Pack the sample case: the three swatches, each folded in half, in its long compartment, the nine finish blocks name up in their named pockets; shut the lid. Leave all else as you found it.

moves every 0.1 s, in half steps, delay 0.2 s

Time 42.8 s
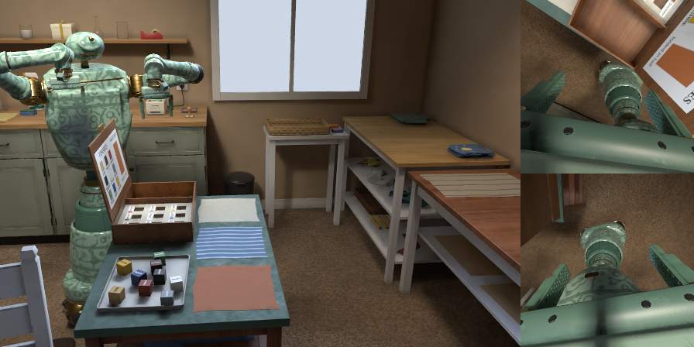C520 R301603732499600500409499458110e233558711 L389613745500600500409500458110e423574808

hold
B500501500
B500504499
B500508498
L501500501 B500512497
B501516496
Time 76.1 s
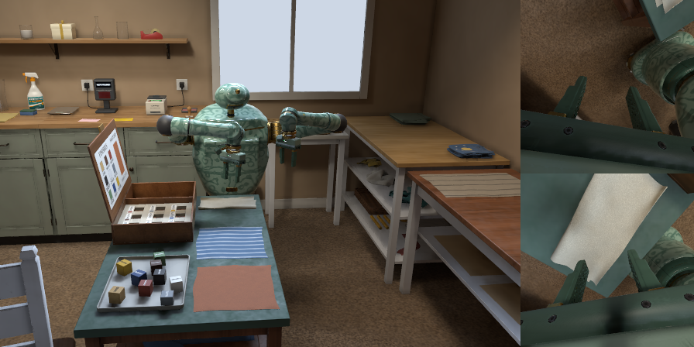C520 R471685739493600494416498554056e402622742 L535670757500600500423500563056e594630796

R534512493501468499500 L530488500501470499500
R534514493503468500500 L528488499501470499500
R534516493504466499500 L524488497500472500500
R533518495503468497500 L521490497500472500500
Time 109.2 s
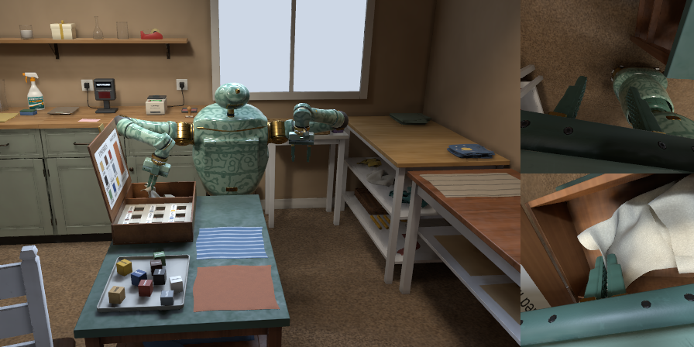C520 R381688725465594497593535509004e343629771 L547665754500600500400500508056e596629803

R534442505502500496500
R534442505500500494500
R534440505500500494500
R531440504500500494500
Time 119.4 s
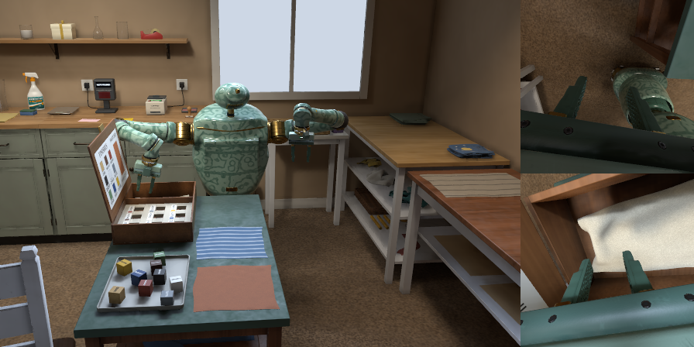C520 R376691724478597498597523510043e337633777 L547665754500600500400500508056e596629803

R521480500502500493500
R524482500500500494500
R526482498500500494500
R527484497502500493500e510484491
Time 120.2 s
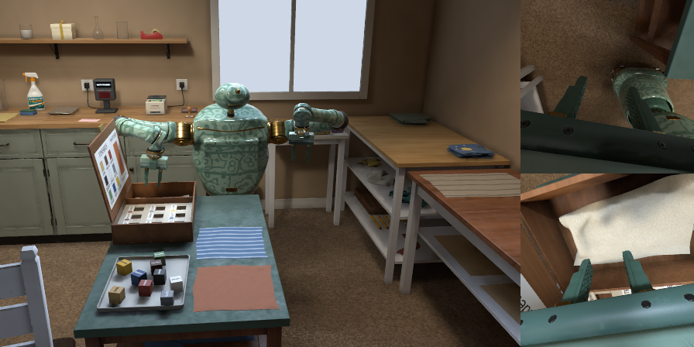C520 R387684723488599498599512510043e341629774 L547665754500600500400500508056e596629803

R523492498500500494500
R516496499
R507496499
hold
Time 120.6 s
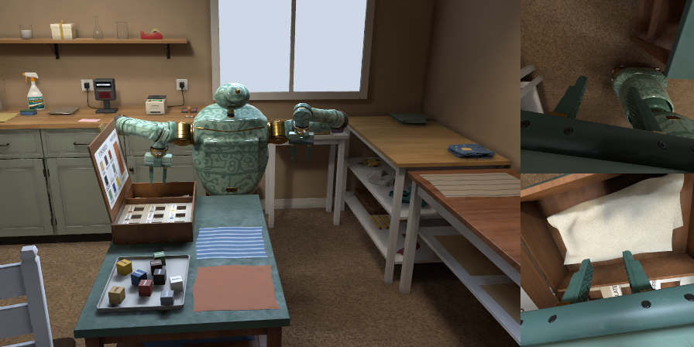C520 R391682722491600499599509510043e342628772 L547665754500600500400500508056e596629803

hold
hold
R508506490500500497500
R515512481500500494500
R523520474500500494500
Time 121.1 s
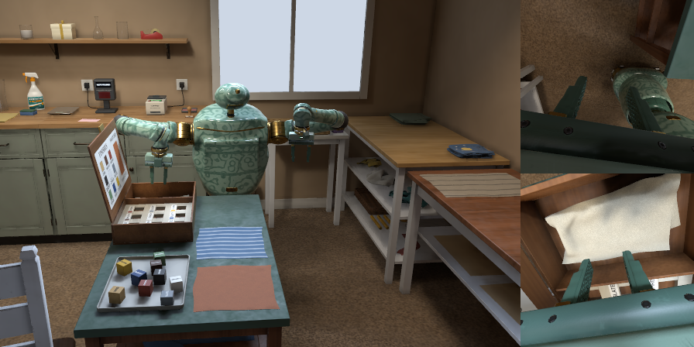C520 R392682722491600499599509510043e343628772 L547665754500600500400500508056e596629803

R528526469500500494500
R525530472500500492500
R520532477500500492500
R512534486499500493500
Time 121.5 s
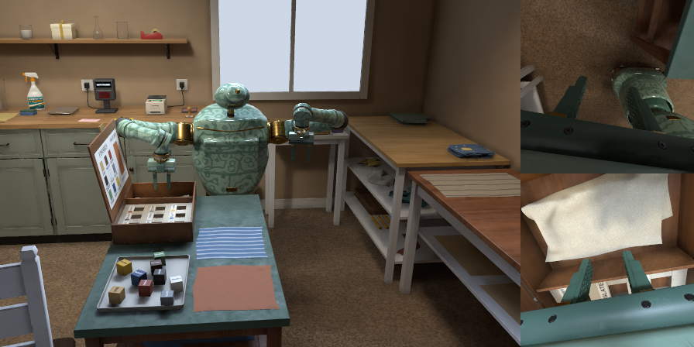C520 R397687716496600500599504510043e346630767 L547665754500600500400500508056e596629803

R507536493
R503540497
R501542499
R501542499
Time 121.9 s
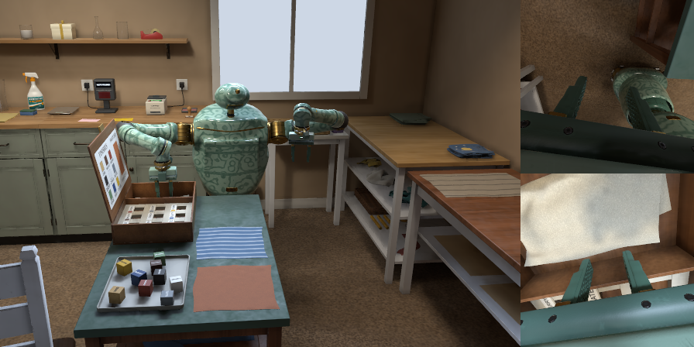C520 R400697713500600500600500510043e347635763 L547665754500600500400500508056e596629803

R501540499
R501532501
R499522501
R497514500
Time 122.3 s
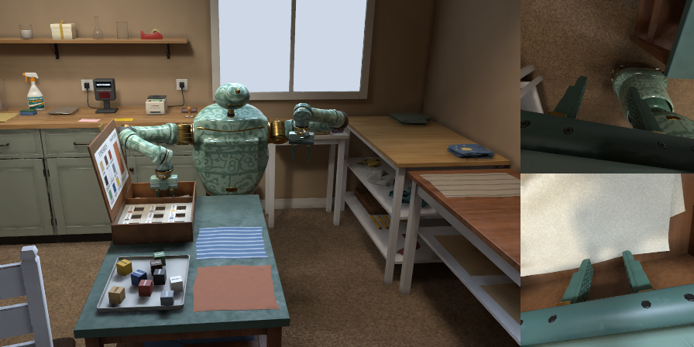C520 R400705713500600500600500510043e348639762 L547665754500600500400500508056e596629803

hold
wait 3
R497500500
R497502500
hold
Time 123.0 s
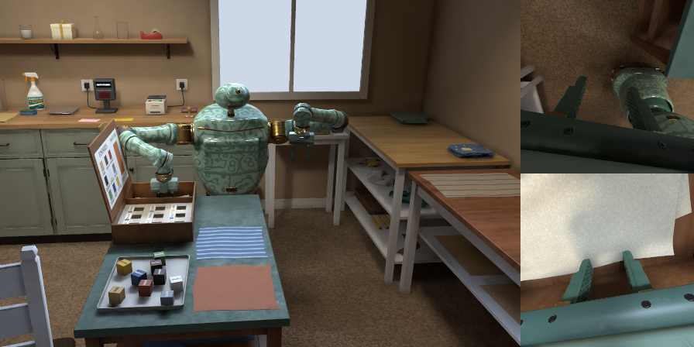C520 R400707713500600500600500510043e348639762 L547665754500600500400500508056e596629803

R499504501
hold
R497504500
hold
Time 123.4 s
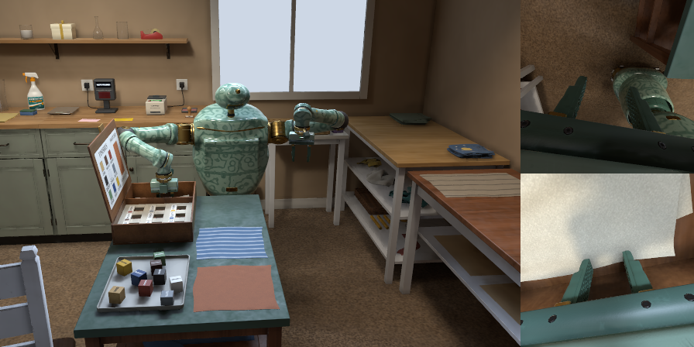C520 R400708713500600500600500510043e348640762 L547665754500600500400500508056e596629803

R497504500
hold
R497502500501500499489
R497502500
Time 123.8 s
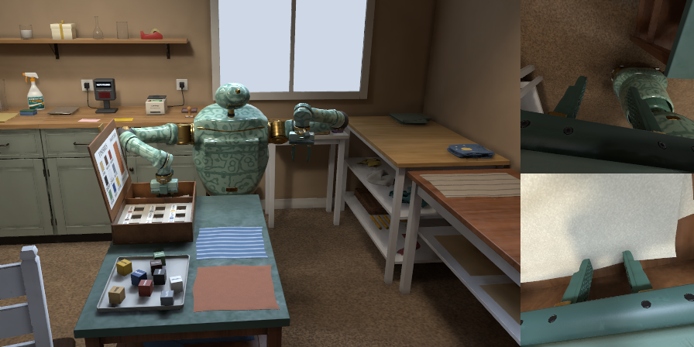C520 R400708713500600500600500510043e348640762 L547665754500600500400500508056e596629803

hold
R497504500
R497504500500500500490
R497504500500500500490
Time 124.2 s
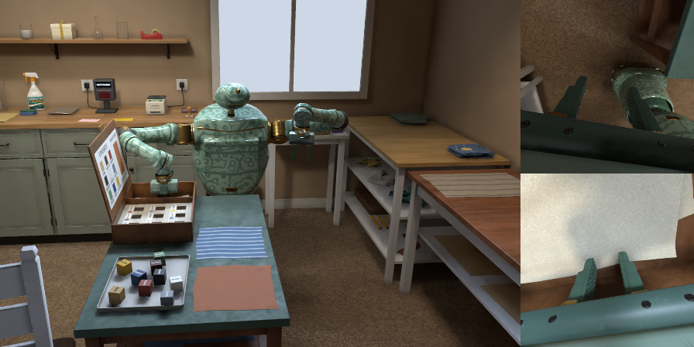C520 R400708713500600500600500510032e348640762 L547665754500600500400500508056e596629803

R499502501500500500497
hold
hold
hold
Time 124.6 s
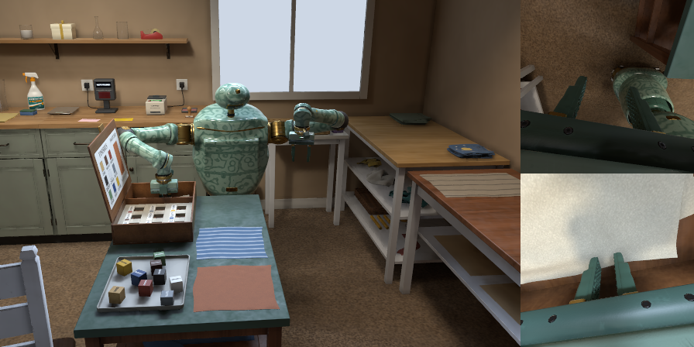C520 R400708713500600500600500510020e348640762 L547665754500600500400500508056e596629803

R499502501501500499490
hold
R499504499500500500497
hold
R497502500500500500506
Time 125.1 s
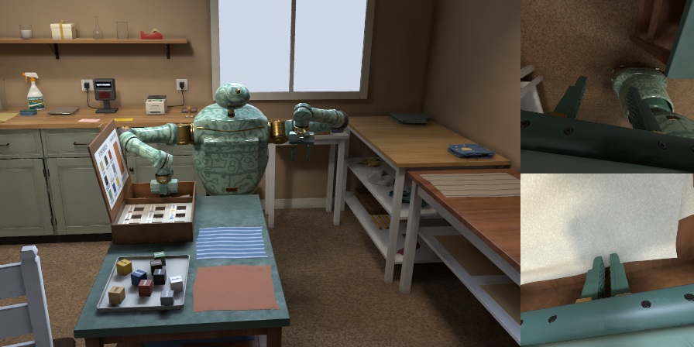C520 R400708713500600500600500510003e348640761 L547665754500600500400500508056e596629803

L499500499
hold
hold
R499504499500500500495
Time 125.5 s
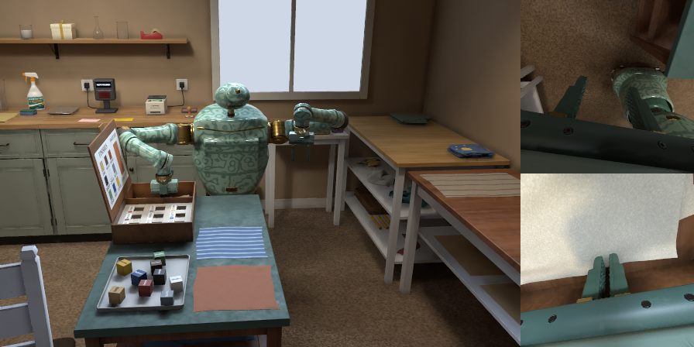C520 R400708713500600500600500510008e348640761 L547665754500600500400500508056e596629803

hold
R497502500
hold
hold
R499504501
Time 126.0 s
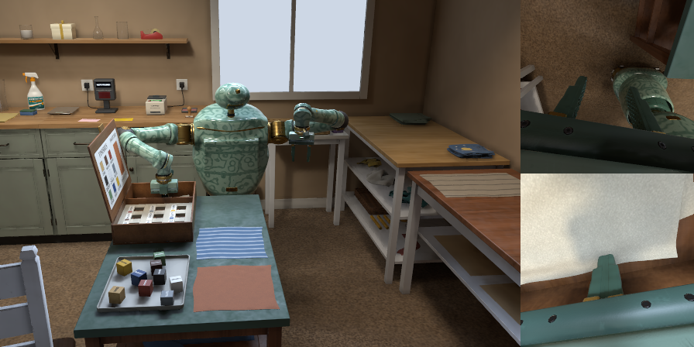C520 R400708713500600500600500510000e348640761 L547665754500600500400500508056e596629803

hold
hold
hold
R499502501
hold
hold
hold
hold
R497504500
hold
hold
R499502501
hold
hold
hold
hold
R499504501
hold
hold
hold
R499502501
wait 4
R497504500
hold
hold
R499502501
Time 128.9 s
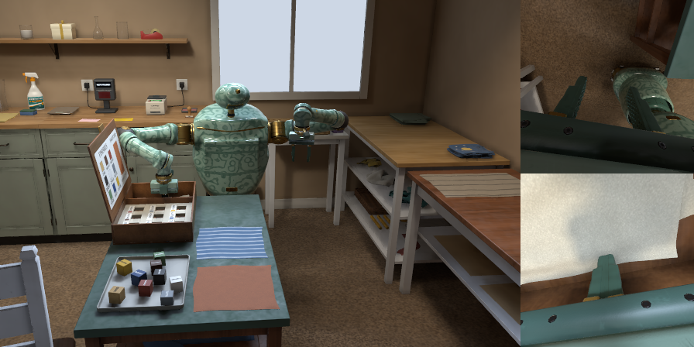C520 R400708713500600500600500510000e348640761 L547665754500600500400500508056e596629803

hold
hold
hold
hold
R499504501
hold
hold
hold
R499502501
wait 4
R499504501
hold
hold
hold
R499502501
hold
hold
R500492500501500499514
R503482503501500499527
R508474503
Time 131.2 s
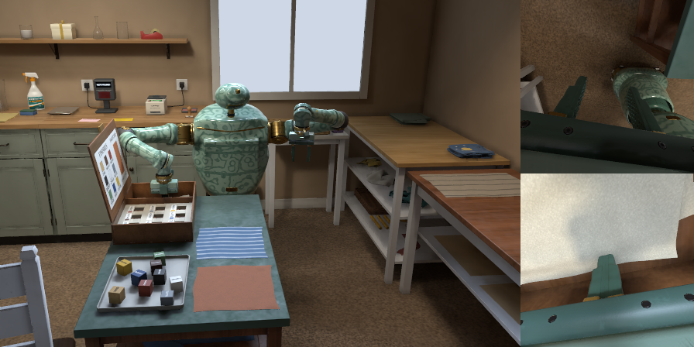C520 R400708713500600500600500510000e348640761 L547665754500600500400500508056e596629803

R517470506500500500512
R525468507
R531470507500500500505
R531472507
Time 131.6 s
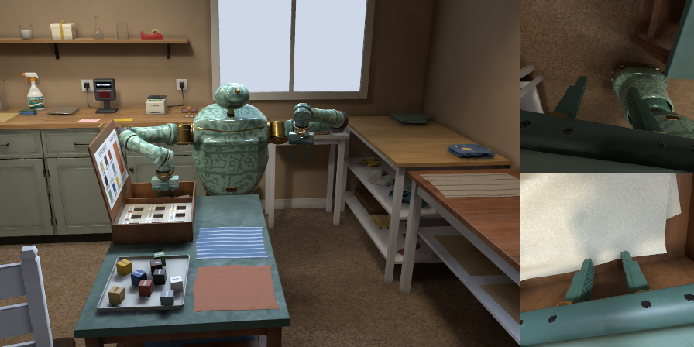C520 R403703713500600500600500510039e349637761 L547665754500600500400500508056e596629803

R529470506
R529470506
R528474507
R527476506
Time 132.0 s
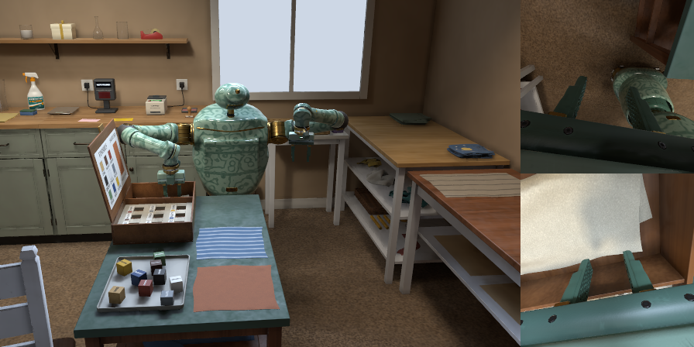C520 R410697714500600500600500510044e352634758 L547665754500600500400500508056e596629803

R525478504
R520482504
R513488502501500499500
R507494502
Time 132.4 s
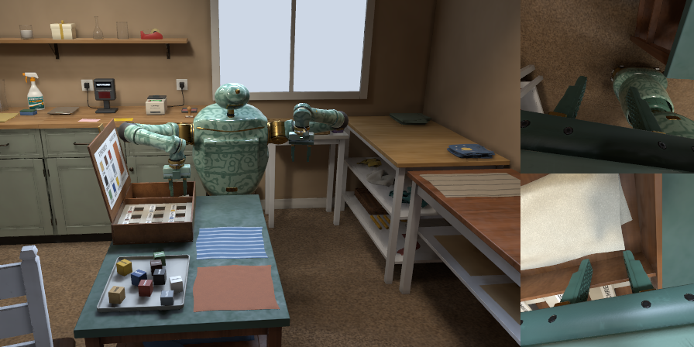C520 R415692715500600500600500510044e355632756 L547665754500600500400500508056e596629803

hold
hold
hold
hold
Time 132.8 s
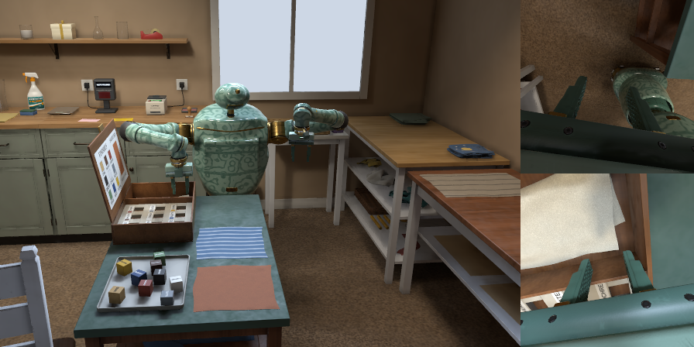C520 R417691716501600501600499510044e356632756 L547665754500600500400500508056e596629803

R500498500 B500501498
R503498500 B500502497
R507498499500498500500 B501502495
R509500498500496500500 B501503493
R507500496500496500500 B501504492
R509498498500496500500 B501505490
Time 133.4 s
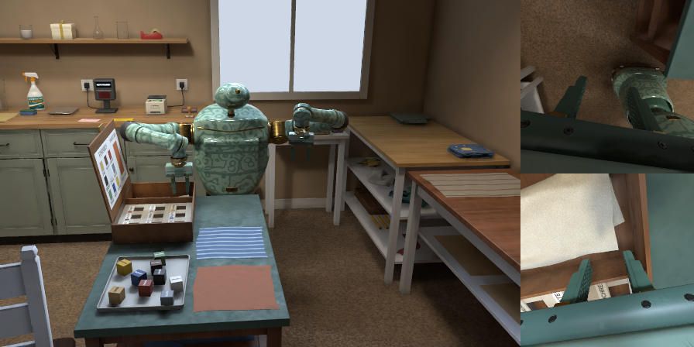C520 R417690716501600501600499510044e356632757 L546665753500600500400500509056e597629801

R510498496500496500500 B502505488
R512500495499494499500 B502506487
R513500494499494499500 B502507486
R517498495499494501500 B502507484
